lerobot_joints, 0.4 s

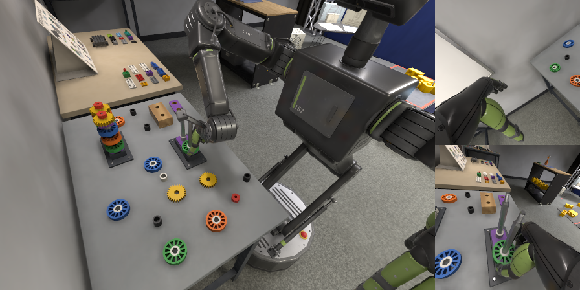R joints 116 14 -130 106 -76 95 31, 420 -188 54, 34 -22 -91, -56 -83 -1, 36, tips 15 10 124, 16 79 125, 6 44 67, -9 40 59, -20 38 54. L joints 117 71 -75 112 90 -97 40, 417 327 308, 0 0 -100, -100 0 0, 96, tips 15 12 123, 21 -106 124, 4 -106 125, -13 -107 122, -28 -104 102. Torso joints 337. Base. Camera 638 262 565, -42 -57 -71, -85 53 7
{"right_j1.pos": 115.9, "right_j2.pos": 13.8, "right_j3.pos": -130.4, "right_j4.pos": 106.1, "right_j5.pos": -75.7, "right_j6.pos": 95.1, "right_j7.pos": 30.6, "right_grip.pos": 38, "right_thumb_x.pos": 15.2, "right_thumb_y.pos": 10.3, "right_thumb_z.pos": 124.3, "right_index_x.pos": 15.7, "right_index_y.pos": 78.8, "right_index_z.pos": 125.3, "right_middle_x.pos": 6.1, "right_middle_y.pos": 44.1, "right_middle_z.pos": 66.7, "right_ring_x.pos": -9.4, "right_ring_y.pos": 40.0, "right_ring_z.pos": 59.0, "right_little_x.pos": -20.2, "right_little_y.pos": 38.3, "right_little_z.pos": 54.3, "left_j1.pos": 117.4, "left_j2.pos": 71.1, "left_j3.pos": -74.6, "left_j4.pos": 111.7, "left_j5.pos": 89.6, "left_j6.pos": -97.0, "left_j7.pos": 40.2, "left_grip.pos": 100, "left_thumb_x.pos": 15.1, "left_thumb_y.pos": 12.0, "left_thumb_z.pos": 123.1, "left_index_x.pos": 21.1, "left_index_y.pos": -105.6, "left_index_z.pos": 124.2, "left_middle_x.pos": 4.0, "left_middle_y.pos": -106.2, "left_middle_z.pos": 125.3, "left_ring_x.pos": -12.5, "left_ring_y.pos": -106.9, "left_ring_z.pos": 121.5, "left_little_x.pos": -28.1, "left_little_y.pos": -104.4, "left_little_z.pos": 102.2, "t1.pos": 336.7, "forward.pos": 0.0, "left.pos": 0.0, "turn_left.pos": 0.0}

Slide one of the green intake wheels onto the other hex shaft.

{"right_j1.pos": 116.0, "right_j2.pos": 13.8, "right_j3.pos": -130.4, "right_j4.pos": 105.9, "right_j5.pos": -75.6, "right_j6.pos": 95.0, "right_j7.pos": 30.3, "right_grip.pos": 43, "right_thumb_x.pos": 15.2, "right_thumb_y.pos": 5.6, "right_thumb_z.pos": 124.3, "right_index_x.pos": 15.5, "right_index_y.pos": 83.5, "right_index_z.pos": 125.5, "right_middle_x.pos": 6.1, "right_middle_y.pos": 44.1, "right_middle_z.pos": 66.6, "right_ring_x.pos": -9.6, "right_ring_y.pos": 40.3, "right_ring_z.pos": 58.6, "right_little_x.pos": -19.8, "right_little_y.pos": 38.9, "right_little_z.pos": 54.4, "left_j1.pos": 117.3, "left_j2.pos": 71.0, "left_j3.pos": -74.6, "left_j4.pos": 111.6, "left_j5.pos": 89.6, "left_j6.pos": -97.0, "left_j7.pos": 40.2, "left_grip.pos": 100, "left_thumb_x.pos": 15.1, "left_thumb_y.pos": 12.0, "left_thumb_z.pos": 123.1, "left_index_x.pos": 21.1, "left_index_y.pos": -105.6, "left_index_z.pos": 124.2, "left_middle_x.pos": 4.0, "left_middle_y.pos": -106.2, "left_middle_z.pos": 125.3, "left_ring_x.pos": -12.5, "left_ring_y.pos": -106.9, "left_ring_z.pos": 121.5, "left_little_x.pos": -28.1, "left_little_y.pos": -104.4, "left_little_z.pos": 102.2, "t1.pos": 336.7, "forward.pos": -0.1, "left.pos": -0.1, "turn_left.pos": 0.0}
